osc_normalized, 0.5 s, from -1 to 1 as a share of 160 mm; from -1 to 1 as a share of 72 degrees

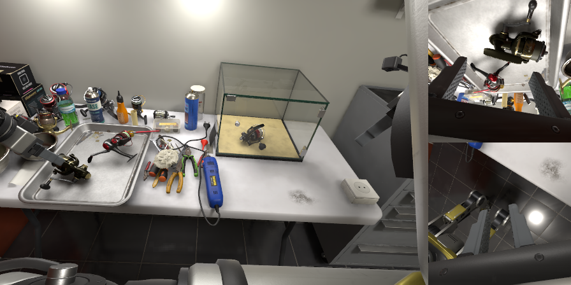R 411 -208 333, 4 43 -90, 66 -69 -29, 26. L 486 544 157, 42 -22 -88, 49 87 2, 84. Camera 35 144 579, 79 -7 -61, -1 -100 10

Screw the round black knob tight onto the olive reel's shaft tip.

[0.000, 0.000, 0.000, 0.000, 0.000, 0.000, 0.53, -0.121, 0.042, 0.206, 0.000, 0.000, 0.000, -0.54]
